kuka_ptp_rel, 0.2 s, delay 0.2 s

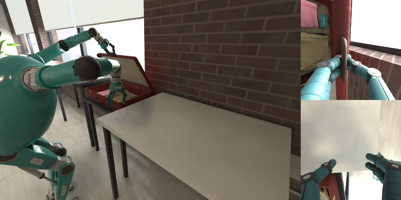R joints 99 103 -72 124 101 -81 -135, 411 -349 178, 0 0 -100, -100 -1 0, 69, tips 0 -44 146, 12 43 146, -12 42 146. L joints 133 53 -71 82 -113 83 61, 698 102 448, 75 3 -67, 66 2 75, 0, tips 0 -1 144, 12 -8 145, -12 -8 145. Torso joints 380. Base. Camera -44 -1087 552, 66 65 -38, 70 -71 0

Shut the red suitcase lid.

R: GRIP(69.9)
L: PTP_REL {A1 -0.93, A2 1.49, A3 0.15, A4 4.90, A5 -0.44, A6 0.90, A7 3.16}
